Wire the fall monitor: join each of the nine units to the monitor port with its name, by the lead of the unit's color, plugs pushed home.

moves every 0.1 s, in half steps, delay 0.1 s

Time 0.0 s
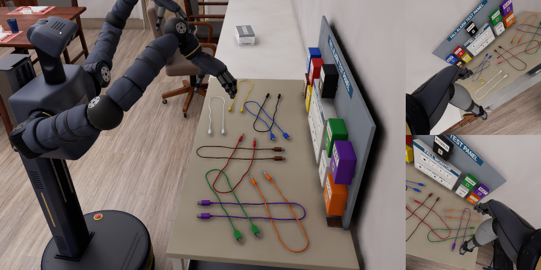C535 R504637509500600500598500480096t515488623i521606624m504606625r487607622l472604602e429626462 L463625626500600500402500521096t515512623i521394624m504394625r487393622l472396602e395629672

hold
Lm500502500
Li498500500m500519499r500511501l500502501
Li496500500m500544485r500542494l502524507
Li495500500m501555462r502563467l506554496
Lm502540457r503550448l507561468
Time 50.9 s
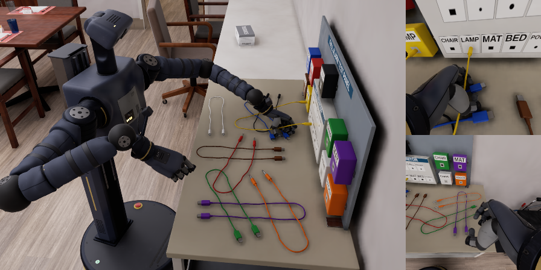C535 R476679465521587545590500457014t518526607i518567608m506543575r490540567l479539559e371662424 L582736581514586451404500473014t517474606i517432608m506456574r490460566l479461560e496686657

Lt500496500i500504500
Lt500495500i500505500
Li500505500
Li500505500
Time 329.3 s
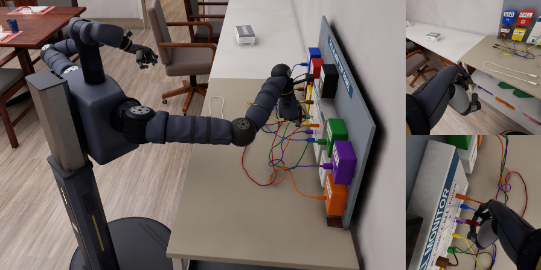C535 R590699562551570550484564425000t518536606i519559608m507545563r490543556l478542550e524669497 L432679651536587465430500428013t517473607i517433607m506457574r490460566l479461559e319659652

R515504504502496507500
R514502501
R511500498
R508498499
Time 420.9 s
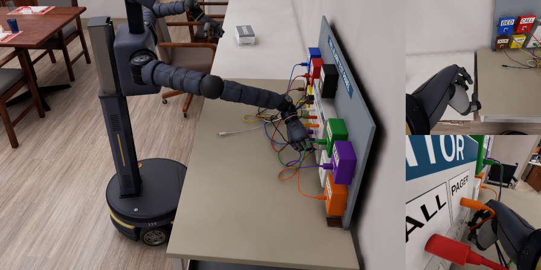C535 R598722536550583476485480403001t516534607i519556609m506545562r490543556l478542551e503661561 L510679733509587451402500481013t517473607i517433607m506457574r490460566l479461559e418658799

Rt503514492i502486490
hold
R503500500500502500500i503486491
hold
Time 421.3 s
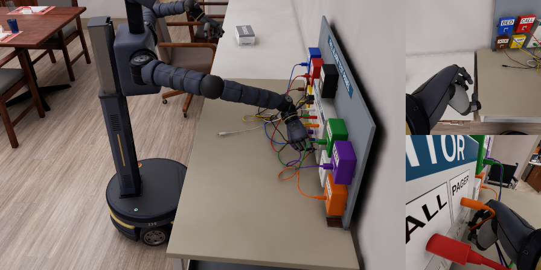C535 R598722537550583476485480403002t516534607i518556609m506545562r490543556l478542551e503661562 L510679734509587451402500481013t517473607i517433607m506457574r490460566l479461559e418658799

hold
R494500498
R486498499
R480498500499500502500
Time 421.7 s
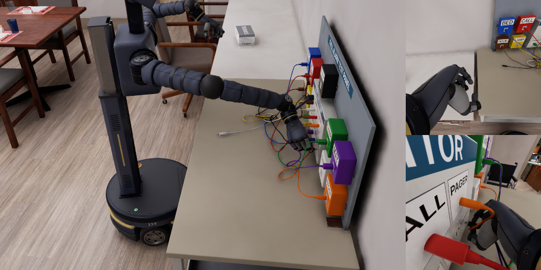C535 R597722537549583475485480403001t517534607i519556609m506545562r490543556l478542551e502661561 L510679733509587451402500481013t517473607i517433607m506457574r490460566l479461559e418658799

R479500502t502511495i502489494
R480500503t501507496i501492495
R485500504
R492500501
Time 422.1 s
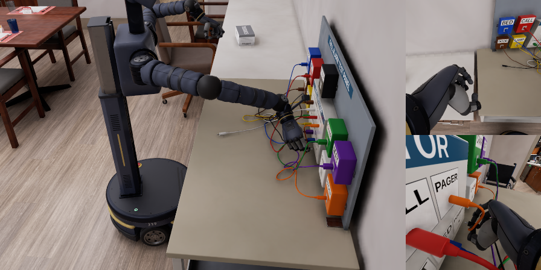C535 R593721537549583475485480403002t517534607i519556609m506545562r490543556l478542551e500659557 L510679733509587451402500481013t517473607i517433607m506457574r490460566l479461559e418658799

hold
hold
hold
hold
hold
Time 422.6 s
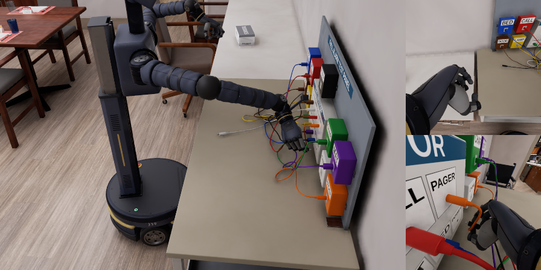C535 R592722537549584475485480403002t517534607i518556609m506545562r490543556l478542551e499659556 L510679733509587451402500481013t517473607i517433607m506457574r490460566l479461559e418658799

hold
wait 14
R506500499502496501500
R514500498502494501500
R517500498500492503500
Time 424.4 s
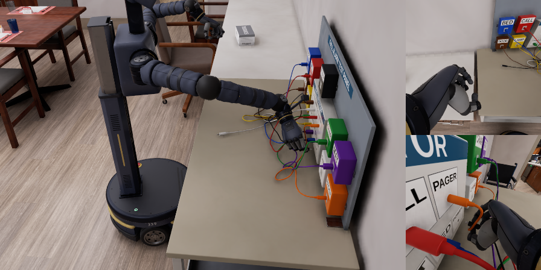C535 R593722537549584476487480403002t517534607i518556609m506545562r490543556l478542551e499659556 L510679733509587451402500481013t517473607i517433607m506457574r490460566l479461559e418658799

R516500499
R513500500500496500500
R511500498
R510500497
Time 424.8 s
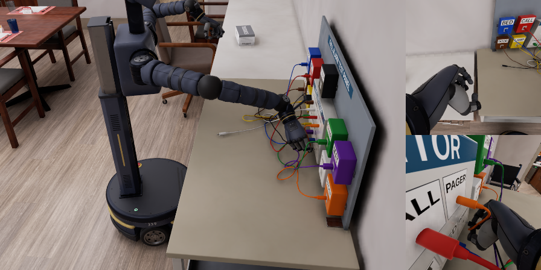C535 R596721537549584478491480402002t517534607i518556609m506545562r490543556l478542551e500660558 L510679733509587451402500481013t517473607i517433607m506457574r490460566l479461559e418658799

R507502498
R506502499
R506500499
R506498499
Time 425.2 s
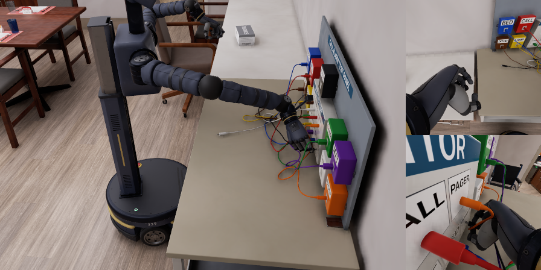C535 R598722536549584478491480402002t517534607i518556609m506545562r490543556l478542551e501660559 L510679733509587451402500481013t517473607i517433607m506457574r490460566l479461559e418658799

R506498499t502509496i502491495
R506500499t502510495i502490494
Rt502512495i502489493
Rt502513494i503487492
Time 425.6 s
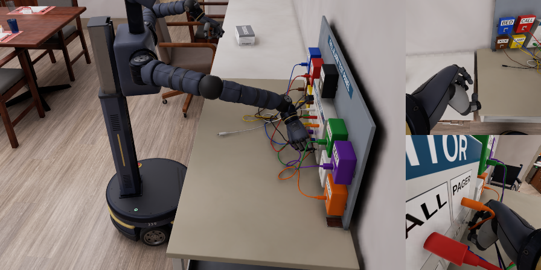C535 R598722536549584478491480402002t517534607i518556609m506545562r490543556l478542551e502661560 L509679733509587451402500481013t517473607i517433607m506457574r490460566l479461559e418658799

Rt502514493i503486491
hold
R494500501
R486498502
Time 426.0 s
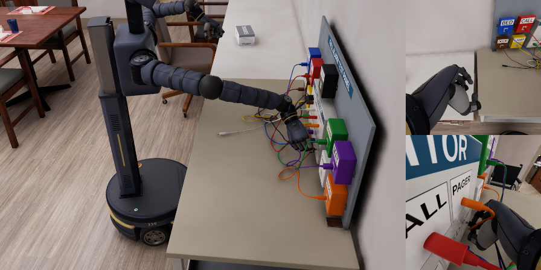C535 R598722536549584478491480402001t517534607i519556609m506545562r490543556l478542551e502661560 L510679733509587451402500481013t517473607i517433607m506457574r490460566l479461559e418658799

R480500503
R478500503t502511495i502489494
R479500502t501507496i501492495
R484498501
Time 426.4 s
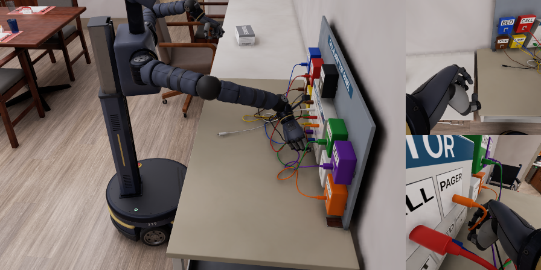C535 R594722537549584478491480402001t517534607i520556610m506545562r490543556l478542551e499659557 L510679733509587451402500481013t517473607i517433607m506457574r490460566l479461559e418658799

hold
R497500500
hold
hold
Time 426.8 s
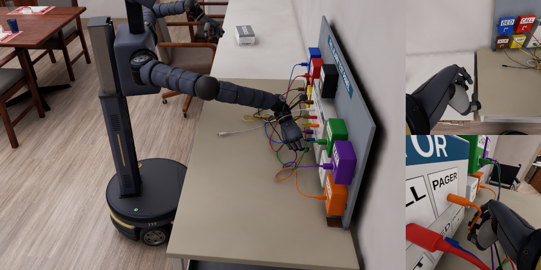C535 R592721537549584478491480402002t517534607i518556609m506545562r490543556l478542551e498658555 L510679733509587451402500481013t517473607i517433607m506457574r490460566l479461559e418658799

hold
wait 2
R506500499t502512494i503488493m500500501r500500501l500500501
R513498500t503518490i504483488
R517498500502500501500t502519489i504482487
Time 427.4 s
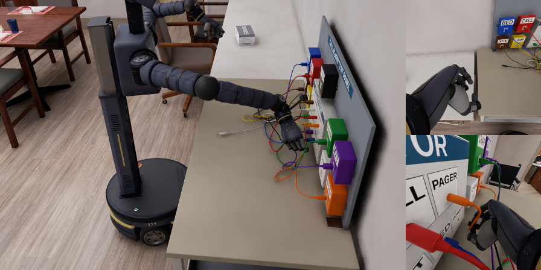C535 R593722537549584478490480402002t517534607i518556609m506545563r490543556l478542551e498659555 L510679733509587451402500481013t517473607i517433607m506457574r490460566l479461559e418658799

R517500498t502519489
R514500498r500500499
R511500498
R508500499
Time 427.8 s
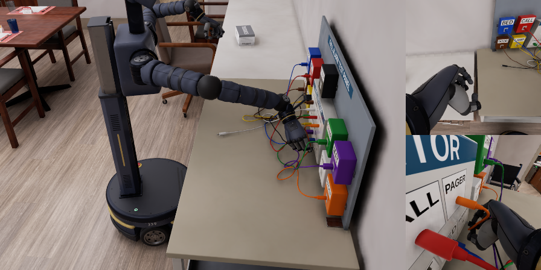C535 R596721537549585479491481402001t517534607i519556609m506545563r490543557l478542551e500660558 L510679733509587451402500481013t517473607i517433607m506457574r490460566l479461559e418658799

R507502498
R507500498
R508500499
R510498500
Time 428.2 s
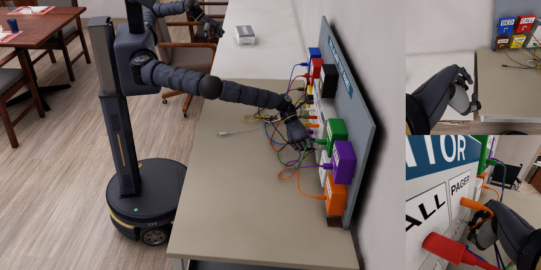C535 R597721536549585479491481402001t517534607i519556609m506545563r490543556l478542551e501660559 L510679733509587451402500481013t517473607i517433607m506457574r490460566l479461559e418658799

R510498500t504522486i505479484m500500499l500500499
R513498500t505525483i506476481
R516500499t506528479i507474477
R516500499t506531477i507472474
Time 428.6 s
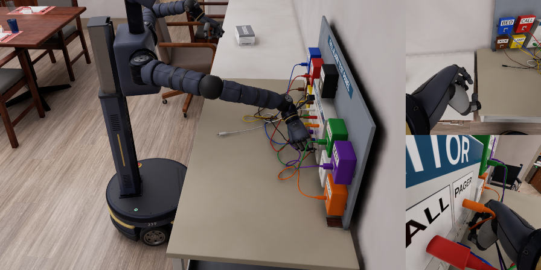C535 R599721536549585479490481402001t516534607i518556609m506545563r490543556l478542551e502661561 L509679733509587451402500481013t517473607i517433607m506457574r490460566l479461559e418659799

R516500499t507533473i509470470
Rt508533472i509469468
hold
R511498496499500502500
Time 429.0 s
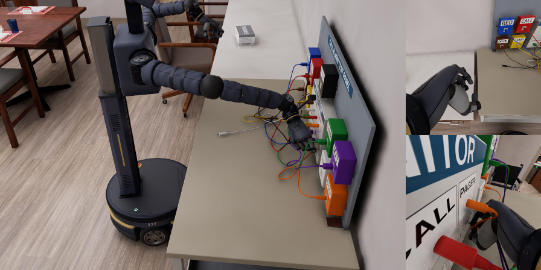C535 R600721537549585479491481402000t515537606i518558610m506545562r490543556l478542551e503662562 L509679734510587451402500481013t517473607i517433607m506457574r490460566l479461559e418659799

R511498496
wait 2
R511500498
hold
R510500500
hold
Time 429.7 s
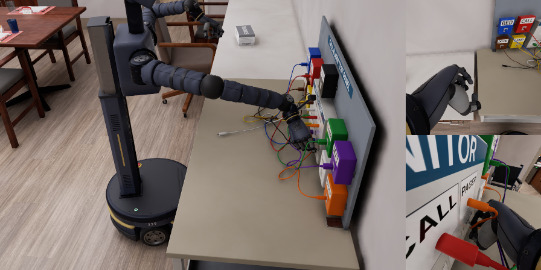C535 R600722537549585478491480402000t515538605i518560609m506545562r490543556l478542551e503662563 L509679733510587451402500481013t517473607i517433607m506457574r490460566l479461559e418658799

R507500500
R503500500
R501500498
R498500499
hold
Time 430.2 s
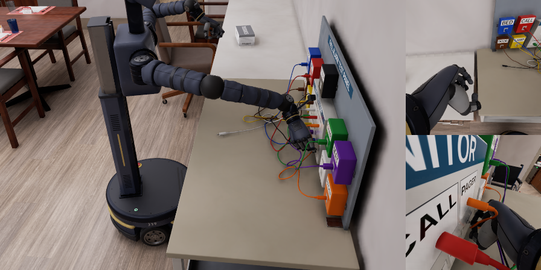C535 R600722537549585479491481402000t515539605i518560609m506545562r490543556l478542551e503661562 L510679733509587451402500481013t517473607i517433607m506457574r490460566l479461559e418658799

hold
R500500500500500500500t507528477i509467472
R499500502t505521486i506473480m500499503r500499502l501500501
R490500500t503506496i502490492m500498507r500499504l501498505
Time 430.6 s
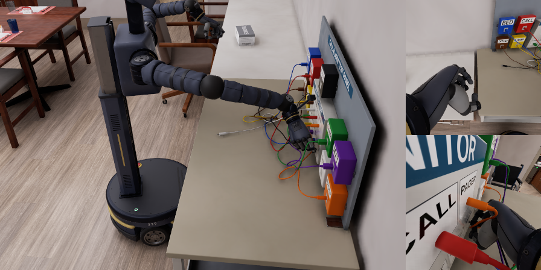C535 R600722537549585479491481402000t516539605i518560609m506545562r490543556l478542551e503661562 L510679734509587451402500481013t517473607i517433607m506457574r490460566l479461559e418658799

R481500498500502500500t502492501i500504498m500500508r500498508l501498508
R472500497500504500500t501490502i499507499m500500509r500499505
R470500497500504500500t500489502i499508500e487486480
R471500498500504500500t500494500i500504500r500500502l500500502
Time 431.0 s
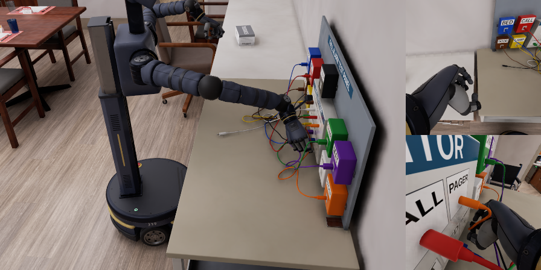C535 R596722537549585478490481402006t518532606i518562607m506544571r490541563l478539558e500660558 L510679733509587451402500481013t517473607i517433607m506457574r490460566l479461559e418658799

R476500499500504503500t500499499
R486500499i500499500r500500502
Rt500501500r500500502
Rt500501500
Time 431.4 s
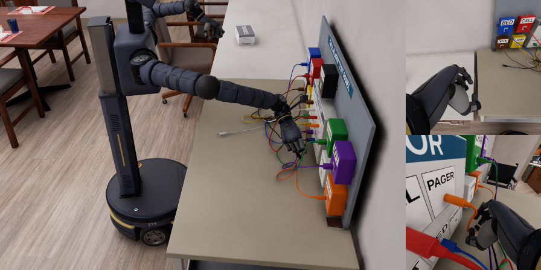C535 R591722536547585477488481403012t518527607i518566607m506544574r490541565l478539560e498658555 L510679733509587451402500481013t517473607i517433607m506457574r490460566l479461559e418658799

Rt500504500i500496500
Rt500505500i500495500
hold
Ri501495500
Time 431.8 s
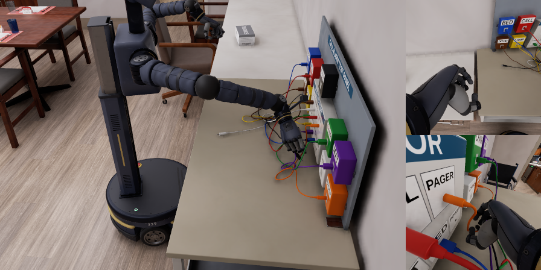C535 R591722536547585477488481403007t517531607i518563608m506544574r490541566l478539560e498658555 L510679733509587451402500481013t517473607i517433607m506457574r490460566l479461559e418658799

Rt500502500i501495500
Ri501495500
Rt500503500i500495500
Rt500503500i500495500
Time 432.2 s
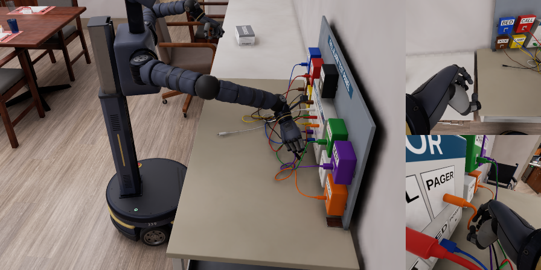C535 R591722536547585477488481403001t517534607i519557608m506544574r490541566l478539560e498658555 L510679733509587451402500481013t517473607i517433607m506457574r490460566l479461559e418658799

Rt500503500i500495500
Rt500503499i501495499
Rt500503500i501495499
R504502501t500504500i501496499
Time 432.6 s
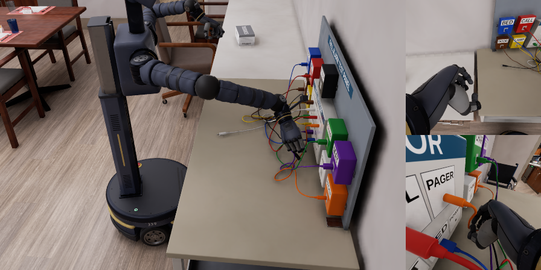C535 R591722536547585477488481403000t518537607i519552608m506544574r490541566l478539560e498658555 L510679733509587451402500481013t517473607i517433607m506457574r490460566l479461559e418658799

R510504503t500504500
R512504504t500505499
R512502504t500506499
R510502503
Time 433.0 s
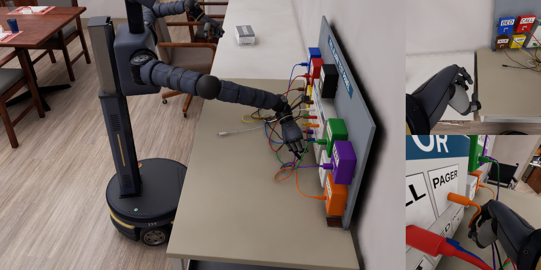C535 R593722537547585477488481403000t517539607i520550608m506544574r490541566l478539560e499659557 L510679733509587451402500481013t517473607i517433607m506457574r490460566l479461559e418658799

R509504502t500506499i500497498
R508504499t501506499
R508502499t501505497i500496497
R508502499t503515489i503485489m500500498r500500498l501500498
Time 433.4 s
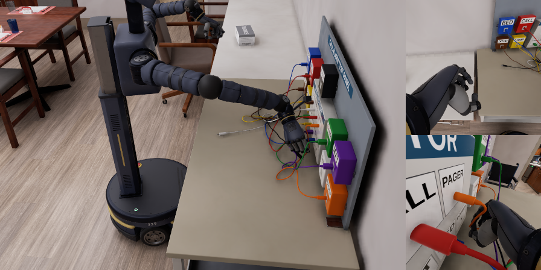C535 R595723537547585477488481403000t517541608i519552609m506544574r490541566l478539560e501660559 L510679733509587451402500481013t517473607i517433607m506457574r490460566l479461559e418658799

R508502499t505526478i506476478m500500497r500500497l501500497
Rt508532468i509471468m500500497r500500497
Ri508471468m500500497r500500497l501500497
Rm500500497r500500497
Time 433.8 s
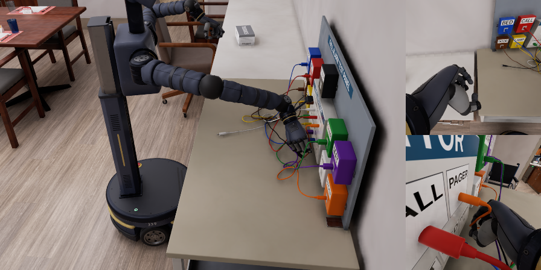C535 R596723537547585477488481403000t517543607i519551608m506544572r490540563l479539557e502660560 L510679733509587451402500481013t517473607i517433607m506457574r490460566l479461559e418658799

Rt508530469m500500497r500500497l500500498
Rm500500497r500500497l500500498
Rm500500497l500500498
Rm500500497r500501497l500501498
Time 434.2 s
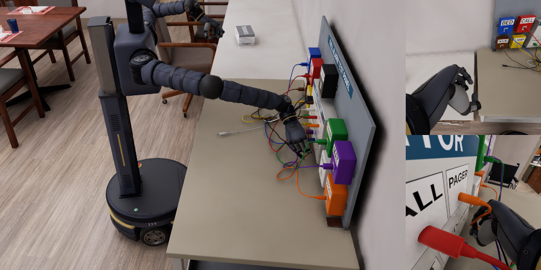C535 R596723537547585477488481403000t516545606i519554608m506544568r490540560l479540554e502660560 L510679733509587451402500481013t517473607i517433607m506457574r490460566l479461559e418658799

Rm500500497l500501498
Rm500500497
Rm500501498r499501499l500501499
Rm500501498l500501499
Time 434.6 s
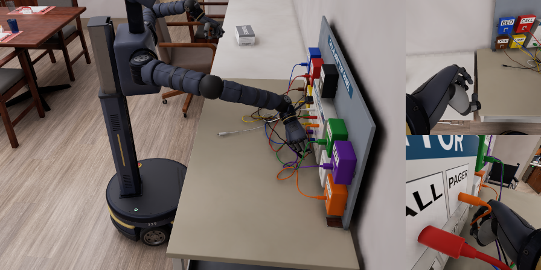C535 R596723537547585477488481403000t516546606i519554608m507544564r490541557l479541552e502660560 L510679733509587451402500481013t517473607i517433607m506457574r490460566l479461559e418658799

Rr499501499l500501499
Rr500501499
Rr500501499
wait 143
R472492504t508527472i508470471m500500501
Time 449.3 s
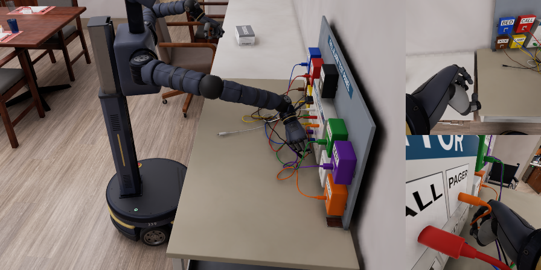C535 R596723537547585477488481403000t516546606i519554608m507545562r490543556l478542551e502660560 L510679733509587451402500481013t517473607i517433607m506457574r490460566l479461559e418658799

R446476509501496498500t504514485i504481485m500499504r500500503l500500502
R439442515501488498500t502494498i500502497m500499506r500499504l501497504
R450414520503480500500t501482501i498514500m500498508r500498508l501498506
R470394527506476499500t501483502m500500505r500499504l500499504
